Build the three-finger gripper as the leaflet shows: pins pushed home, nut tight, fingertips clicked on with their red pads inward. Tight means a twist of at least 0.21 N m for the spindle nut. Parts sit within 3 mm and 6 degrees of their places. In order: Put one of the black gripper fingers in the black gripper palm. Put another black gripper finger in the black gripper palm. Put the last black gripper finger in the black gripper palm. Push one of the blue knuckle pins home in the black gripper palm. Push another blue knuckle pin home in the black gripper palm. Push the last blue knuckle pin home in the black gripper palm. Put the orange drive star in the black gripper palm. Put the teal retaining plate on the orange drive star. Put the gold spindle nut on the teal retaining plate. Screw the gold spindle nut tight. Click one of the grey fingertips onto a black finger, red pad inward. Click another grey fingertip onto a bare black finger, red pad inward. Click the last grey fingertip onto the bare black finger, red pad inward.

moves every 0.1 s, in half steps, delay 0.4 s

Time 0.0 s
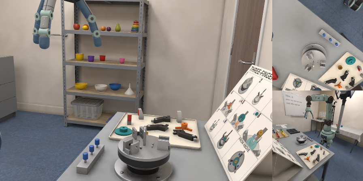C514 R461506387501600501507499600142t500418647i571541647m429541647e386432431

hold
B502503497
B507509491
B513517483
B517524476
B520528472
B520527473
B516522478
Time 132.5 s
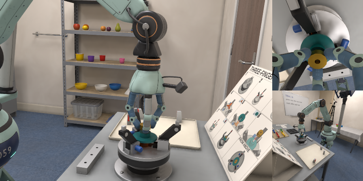C514 R509560405501600501410501455024t500480646i517510647m483510646e437453425

R500502500500488500500t500495500i504503500m495502500
R500502500500450500500t500494500i505503499m495503500
R500500500500410500500t500496500m496502500
R500498500500394500500t500499500i502501500m498501500
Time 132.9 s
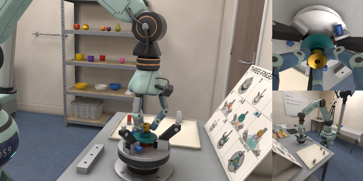C514 R509560405501600501400501504026t500479647i518510647m482511647e437453425

R500500500500390500500
R500500500500390500500
R500500500500390500500
R500500500500392500500
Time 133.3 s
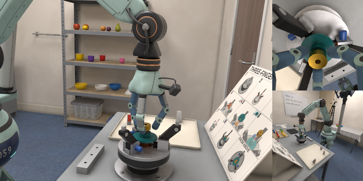C514 R509560405501600501405501468037t500473647i523513646m477513647e437453425

R500500500500392500500
R500500500500392500500
R500500500500390500500
R500500500500390500500
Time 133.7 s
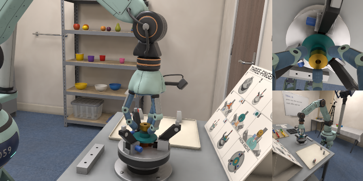C514 R509560405500600501460501409038t500473647i524514647m477513647e437453425

R500500500500390500500
R500500500500390500500
R502500499500392500500
R502500499500392500500
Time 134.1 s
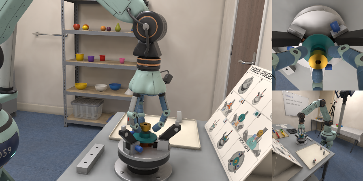C514 R509560405500600501540500408038t500473647i523514647m477513647e437453425

R500500500500392500500
R498500501500392500500
R500500500500390500500
R500500500500390500500
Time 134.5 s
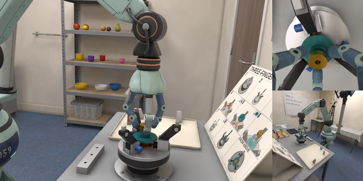C514 R510560405501600500595500468038t500473647i523514647m477513647e437453425

R500500500500390500500
R500500500500392500500
R500500500500392500500
R500500500499392498500
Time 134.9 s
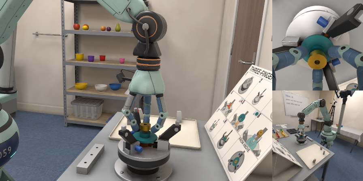C514 R510560405501600501588499548038t500473647i523514647m477513647e437453425

R500500500499392498500
R500500500498390501500
R500500500498390501500
R500500500500390500500
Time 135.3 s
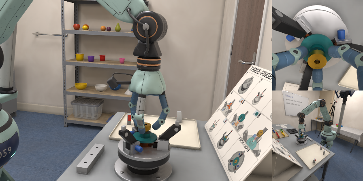C514 R510560405500600501524499597038t500473647i523514647m477513647e437453425

R500500500500398500500
R500500500500438500500
R500500500500478500500
hold
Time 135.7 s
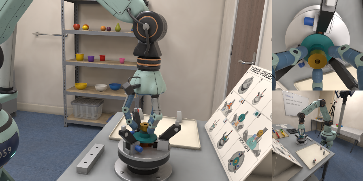C514 R510560405501600500445500583038t500473647i523514647m477513647e437453425

hold
R500500500500504500500t500505500i495497500m504498500
R500500500500506500500
R500500500500502500500t500505500m504498500
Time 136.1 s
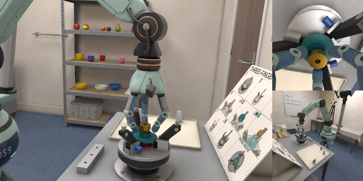C514 R510560405500600501412500547038t500473647i523514647m477513647e437453425

R500500500500504500500t500505500i495497500m504498500
R500500500500542500500t500501500i495497500m504498500
R500500500500584500500i499499500m504497500
R500500500500604500500t500503499i496498498m502498499
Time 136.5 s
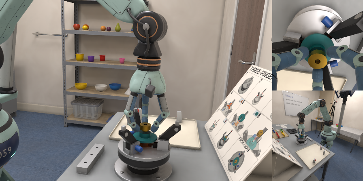C514 R510560405500600501413500549034t500476647i522513647m478513647e437453425

R500500500500610500500t500508497i491496495m507495496
R500500500500610500500t500512495i485493492m511492493
R500500500500608500500t500513494i484492492m513491492
R500500500500610500500t500512495m513491493
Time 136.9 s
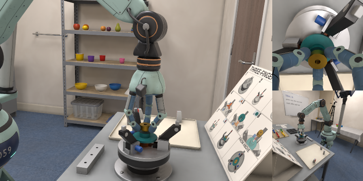C514 R510560405501600501433500574027t500478647i519510648m482511647e437453425

R500500500500610500500
R500498500500610500500
R500498500500608500500
R500500500502608499500
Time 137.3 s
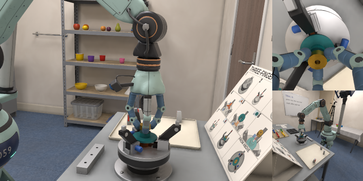C514 R509560405501600500509499600024t500480646i517510646m483510646e437453425

R500500500502608499500
R500498500500610500500
R500500500500610500500
R500500500500610500500
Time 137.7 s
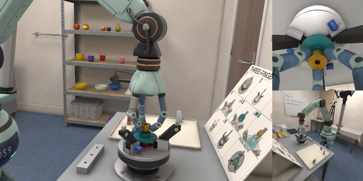C514 R509560405500600500580500560024t500480646i517510646m483510646e437453425

R500498500500610500500
R500500500500610500500
R500500500500610500500
R500500500500610500500
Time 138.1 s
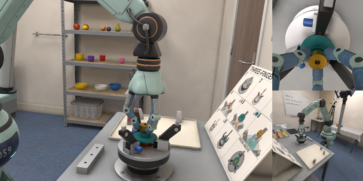C514 R510560405501600500600499493024t500480646i517510646m483510646e437453425

R500500500500610500500
R500500500499610498500
R500500500499610498500
R500498500500610500500
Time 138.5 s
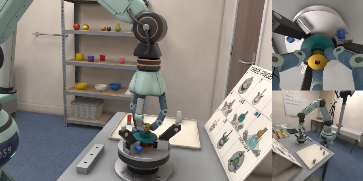C514 R510560405500600500553500415024t500480646i517510646m483510646e438453425

R500500500500608500500
R500500500500608500500
R500498500500610500500
R500500500500610500500i486492493m512490493
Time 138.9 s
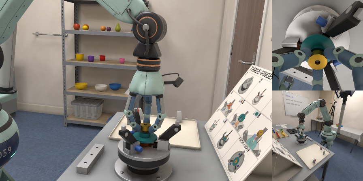C514 R510560405501600500483500401024t500480646i517510646m483510646e438453425

R500500500500602500500t500509496i489494495m509492495
R500500500500568500500t500503499i496498499m503497499
R501500502500528500500t500499500i501500500m499501500
R501500502500504500500t500497500i503501500m498502500
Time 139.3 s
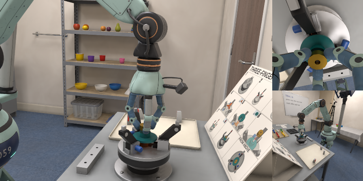C514 R510560405500600501411501455024t500480646i517510646m483510646e438453425

R500500500500488500500t500495500i504502500m496502500
R500500500500450500500t500494500i505503500m495503500
R500500500500412500500t500496500m496502500
R500500500500394500500m498501500
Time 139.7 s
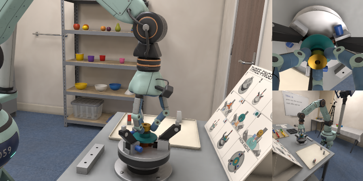C514 R510560405501600501400501505026t500479647i518510647m482511647e438453425

R500500500500390500500i500501500
R500500500500392500500
R500500500500390500500
R500500500500390500500
